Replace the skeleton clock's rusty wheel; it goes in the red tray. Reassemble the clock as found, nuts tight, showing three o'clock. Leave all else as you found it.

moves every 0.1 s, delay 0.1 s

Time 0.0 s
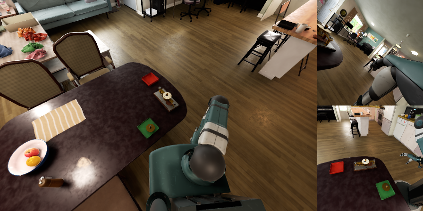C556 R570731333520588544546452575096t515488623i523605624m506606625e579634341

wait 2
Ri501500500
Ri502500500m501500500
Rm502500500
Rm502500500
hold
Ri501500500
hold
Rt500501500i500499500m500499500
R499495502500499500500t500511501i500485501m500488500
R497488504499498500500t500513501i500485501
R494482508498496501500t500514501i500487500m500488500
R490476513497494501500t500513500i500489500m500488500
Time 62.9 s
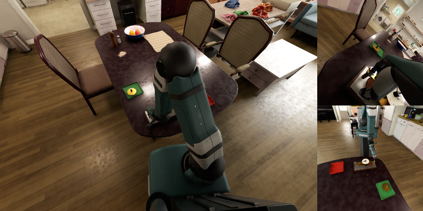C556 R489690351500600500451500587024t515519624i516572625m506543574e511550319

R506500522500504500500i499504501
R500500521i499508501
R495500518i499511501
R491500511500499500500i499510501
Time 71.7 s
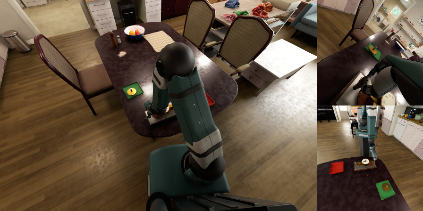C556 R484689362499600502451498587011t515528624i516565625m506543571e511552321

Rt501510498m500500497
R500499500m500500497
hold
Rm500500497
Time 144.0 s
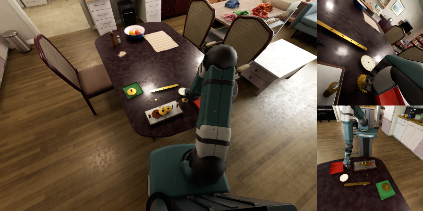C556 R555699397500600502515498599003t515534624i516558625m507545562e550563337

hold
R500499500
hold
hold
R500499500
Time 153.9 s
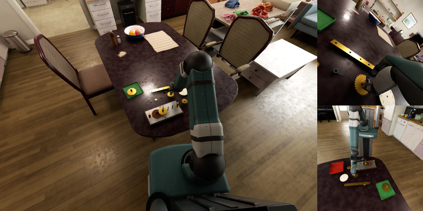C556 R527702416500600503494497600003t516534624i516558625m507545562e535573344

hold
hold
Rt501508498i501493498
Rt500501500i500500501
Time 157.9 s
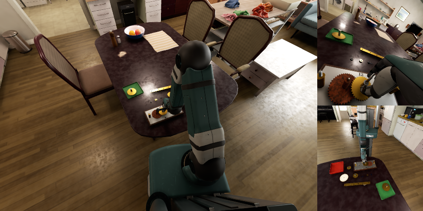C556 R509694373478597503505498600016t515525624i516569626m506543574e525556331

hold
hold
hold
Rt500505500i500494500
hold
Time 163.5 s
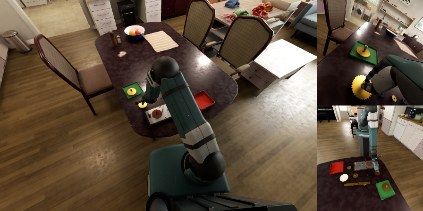C556 R468702393478598498480498598003t516533624i516558626m507545563e506572335

Rt500499500i500499500
Rt500498500i500502500
Rt500496500i500504500
Rt500492500i500511500m500500502
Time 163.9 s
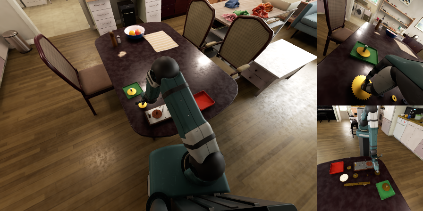C556 R468702393478598498480497598006t516531624i516559626m507545563e506572335

Rt499492500i499510500m500497504
Rt499497500i499506500m500499507
Rm500500506
Rm500501506
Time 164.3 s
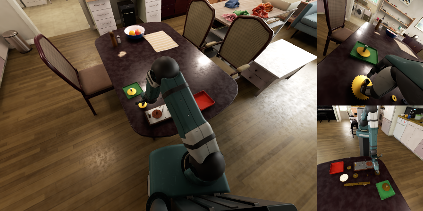C556 R468702393478598498480498598017t515524624i516569626m507543568e506572335

Rm500500502
R500496500m500500502
R500489500m500500502
R502483499
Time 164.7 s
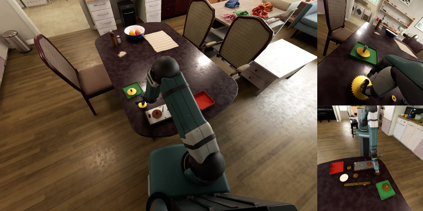C556 R468701393478598498480498598016t515525624i515569626m507543572e506571335

R506479495500499499500
R513478489501498497500
R521479482502496495500
R528483476502495494500
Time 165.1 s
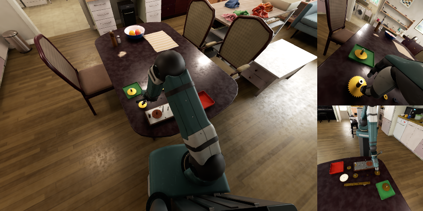C556 R472692390481598499478497597016t515525624i515569626m507543574e508563331

R532487472502494493500
R533491471502494493500
R532494472502495493500
R529497475501496494500
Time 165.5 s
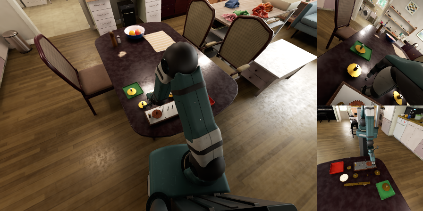C556 R486687378490600501469496595016t515525624i515569626m507543574e514554325

R525501479501496494500
R519504484501497495500
R514508489500498497500
R509507493500499498500
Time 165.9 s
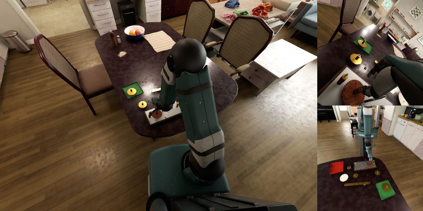C556 R496687369498600503464497593016t515525624i515569626m507543574e518550322

R504504497
hold
hold
R500507500
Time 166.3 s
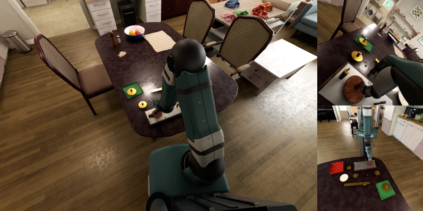C556 R497689368499600503464497593016t515525624i515569626m507543574e519551324

R501513500
R500514501
R500512501
R500507499
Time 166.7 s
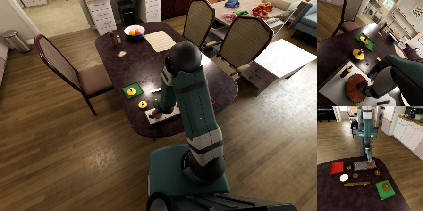C556 R497694368499600503464497593016t515525624i515569626m507543574e517555327

hold
hold
hold
Rt500505500i500494500
hold
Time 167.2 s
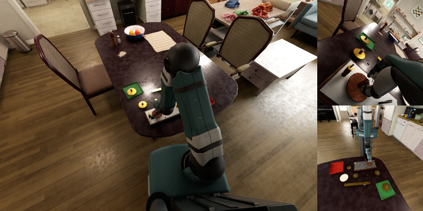C556 R497695368499600503464497593016t515525624i515569626m507543574e517556328

Rt500505500i500493500
Rt500504500i500493500
Rt500504500i501493500
Rt500504500i501493500
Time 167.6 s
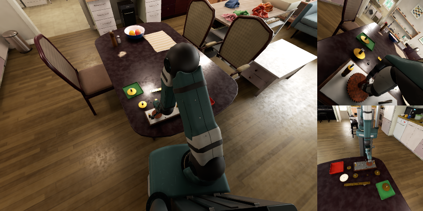C556 R497695368499600503464497593006t515531625i515560626m507543574e517556328

Rt500503499i501494498
Rt501509497i502489496m500500498
R501501500t501516494i502485493m500500497
Ri503484494m500500497
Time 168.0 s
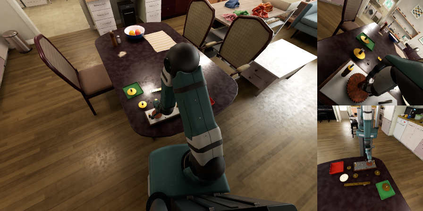C556 R497695368499600503464497593004t515532624i516558626m507543573e517556328

R500495500t502517495i503484494m500500497
R500487500m500500497
R500479500i502483494m500500497
R500475500t501514496i501485495m500500497
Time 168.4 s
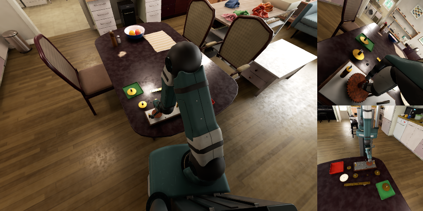C556 R497692368499600503464497593003t515533624i517558626m507544569e518554326

R500472500t502516495i502483494m500500497
R500470500t502514495i502485494m500500497
R501469500t502516495i502484494m500500497
R501468500t501512496i501488495m500501498
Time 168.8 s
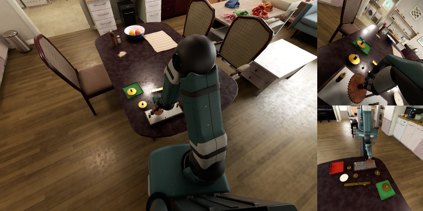C556 R497680368499600503464497593000t516539622i518550623m507544565e521545317

R501464502m500501498
R502459503499501500500t499498502i499502502m499500510
R503472502t500499502i500501502
R502490501t500501501
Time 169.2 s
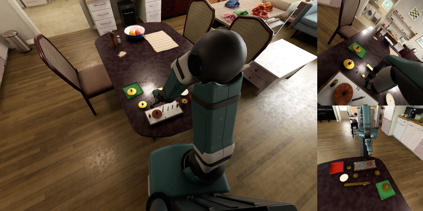C556 R498664369499600502465497593000t515538624i517551625m506543568e527536303

R500500501500500500500t500504501i500499500m500500503
Rt500505500
Rt501504498i501495498
R500502500t501505498i501493498
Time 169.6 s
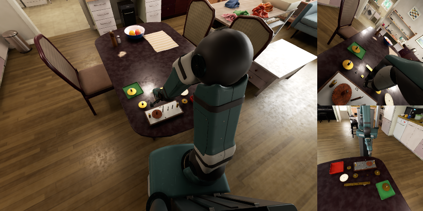C556 R498663369499600502465497594000t515540625i516552626m506543574e528535301

R500510500t500499499i500501500
R500517499t500491500i499512501
R500520499t500486500i498518500
R499520499
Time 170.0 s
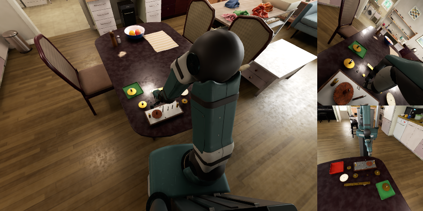C556 R498668369499600502465498594000t515535624i516557626m506543574e526537305

R499520499i499508499
R500520499
R500520499i500501500
R499520499
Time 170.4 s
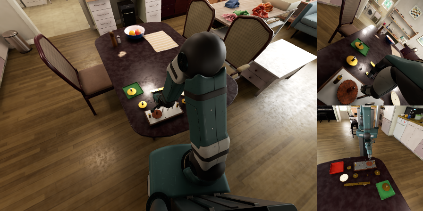C556 R498677368499600502465498593015t515526624i515568625m506543574e523542312

R499519499500499500500
R499519499
R500520499
R500518499
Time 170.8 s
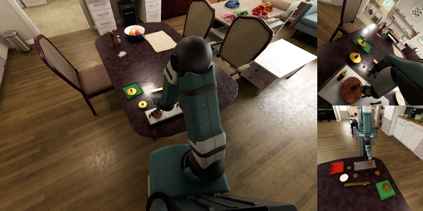C556 R497686368499600502464498593016t515525624i515568625m506543574e520547320

R500510500
hold
hold
R500506500
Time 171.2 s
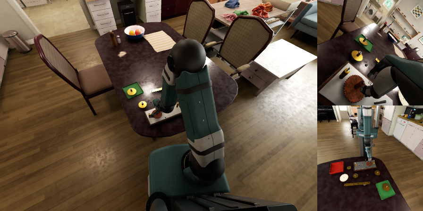C556 R497689368499600502464498593016t515525624i515568625m506543574e519551324

R500513500
R500514500
R500512500
R500507500
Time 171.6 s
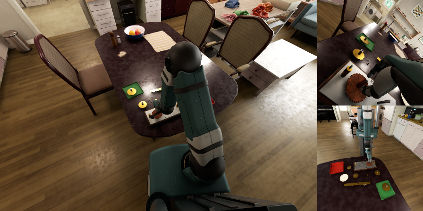C556 R497694368499600502464498593016t515525624i515568625m506543574e517555327

R500502500
hold
hold
Rt500505500i500495500
hold
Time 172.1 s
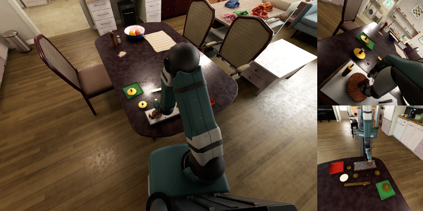C556 R497695368499600502464498593016t515525624i515568625m506543574e517556328

Rt500505500i500495500
Rt500504500i500495500
Rt500504500i500495500
Rt500504500i501495500
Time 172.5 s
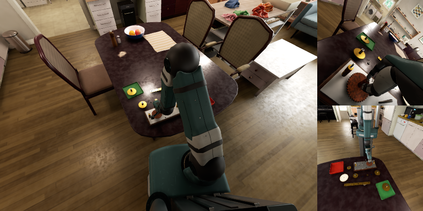C556 R497695368499600502464498593007t515531624i515562626m506543574e517556328

Rt500499500i501494500
Rt500504499i500496499
Rt501510497i501491497m500500498
Rt501517495i502486494m500500497
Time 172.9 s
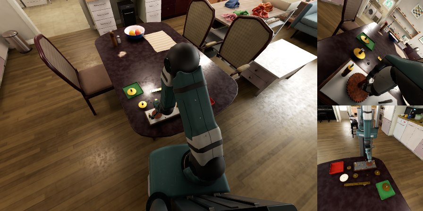C556 R497695368499600502464498593005t515532625i516559626m506543574e517556328

R500499500m500500497
R500492500t502517494i503485494m500500497
R500483500m500500497
R501476499m500500497
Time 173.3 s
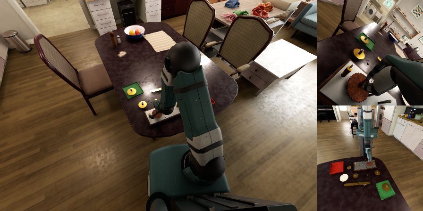C556 R497693368499600502464498593002t514534624i516558625m506544570e517555327

R501472500t503516495m500500497
R500471500
R500471500m500500497
R500469500500500500500
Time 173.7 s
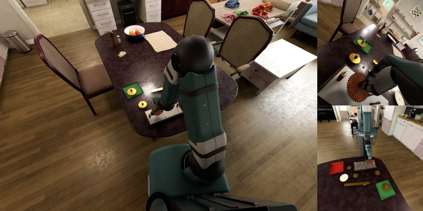C556 R497682367499600502464498593002t514534624i517558625m506544567e521546318

R501466501t504516495m500500497
R502459502500501500500
R504453504
R507449507500502500500m500501499
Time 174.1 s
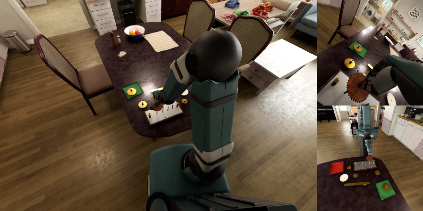C556 R498666368499600503465497593002t515534624i517558625m506544564e526537305

R510448510500503500500
R514449513500505500500
R518452516500506500500
R524455520500507500500
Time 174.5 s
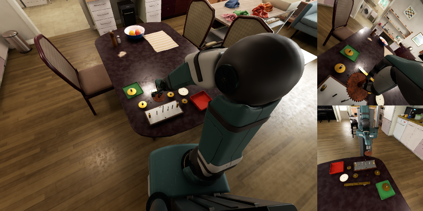C556 R503644373499600503470497595003t515534624i517558625m506545563e534530288

R530460523500508500500
R535467526500510500500
R540474527500511500500
R545482527500511499500
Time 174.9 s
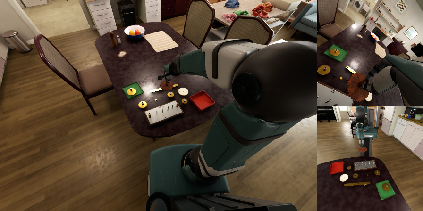C556 R516628383499600503483497598003t515534624i517558625m506545563e538528280

R549489526500511499500
R551497524500512500500
R553503522500512500500
R553510518501511499500
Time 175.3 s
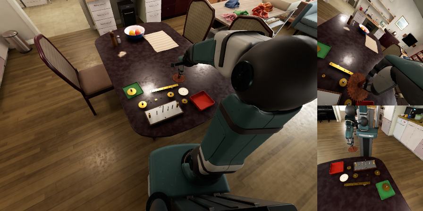C556 R535624393499600502500498600003t515534624i517558625m506545563e540529285

R552516516501511499500
R552522513500511500500t504516495
R551526511500510500500
R548530508501509499500
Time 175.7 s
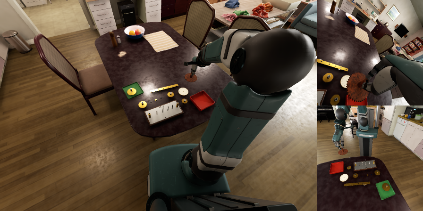C556 R557632399500600502516498599003t516534624i517558625m506545563e543532294

R545533505501508499500
R542538503500508499500
R539541502500508500500
R535545501500507500500
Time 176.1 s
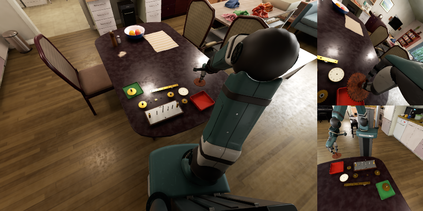C556 R575646401500600502528498596003t516534624i517558625m506545563e550537305

R531547500501505499500
R527549499501504499500
R522550499500504500500
R517550499500503500500
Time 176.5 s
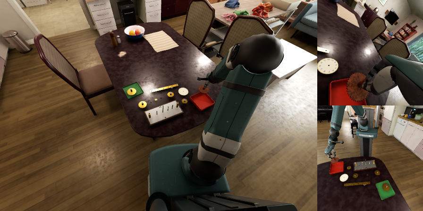C556 R587666402501600502536498593003t516534624i517558625m506545563e558545318

R513547498501502500500
R508541498
R505534499500501500500
R503527499
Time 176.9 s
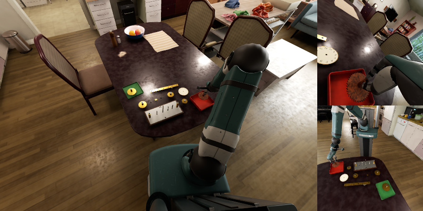C556 R591686401501600502539498592003t517534624i517558625m506545563e565557328

R501521499
R500511500
hold
hold
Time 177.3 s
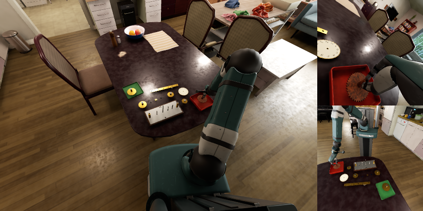C556 R592693401501600502539498592003t517534624i517558625m506545563e567564333

R500499499
hold
R500503500
R501508500
